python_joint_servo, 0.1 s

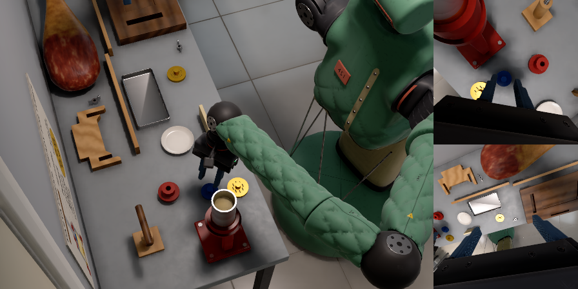R joints -5 122 25 107 -54 96 -133, 595 -496 345, 0 0 -100, -34 -94 0, 110. L joints 111 29 -100 120 87 -89 -67, 657 5 89, 31 14 -94, 39 -92 -1, 36. Torso joints 500. Camera 1048 578 1439, -30 -41 -86, -82 57 1
right.servo_j([-0.095, 2.127, 0.437, 1.864, -0.950, 1.674, -2.317])
right.gripper.move(0.110)
left.servo_j([1.933, 0.506, -1.753, 2.095, 1.519, -1.548, -1.168])
left.gripper.move(0.036)
torso.move(0.500)

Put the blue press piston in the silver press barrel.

right.servo_j([-0.094, 2.126, 0.436, 1.864, -0.950, 1.674, -2.318])
left.servo_j([1.903, 0.504, -1.770, 2.103, 1.481, -1.533, -1.154])
